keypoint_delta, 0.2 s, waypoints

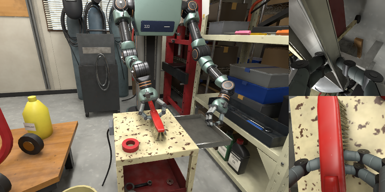R 49 368 649, 26 90 -34, -96 24 -11, 27, tips 0 -30 130, 12 16 130, -12 11 129. L 352 434 708, -50 65 -57, 81 58 -6, 0, tips 0 7 144, 12 -9 146, -12 -10 146. Camera 412, 0 37 93, 100 -1 0

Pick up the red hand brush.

R525498492491504505520497504t500514495i500484490m500495497 L501500501498498499498498499t500485493i500515492m500525485
